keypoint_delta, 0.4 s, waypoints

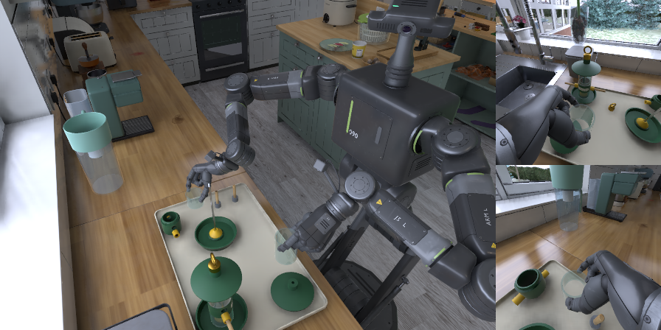R -201 784 846, -40 84 -37, -69 0 72, 36, tips 15 10 124, 15 79 125, 6 44 71, -10 40 62, -21 39 57. L 79 684 564, -51 80 32, 53 0 85, 35, tips 15 -13 124, 15 -81 125, 7 -45 63, -10 -43 56, -22 -42 51. Base. Camera 860, -2 62 78, 100 3 0

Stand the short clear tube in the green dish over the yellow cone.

R531412480503501504518501476t501520498i501482497m500500496r500500496l500501496 L500500500492500487508500513t501482498i501518497m500500500r500500500l500500500 B500500500
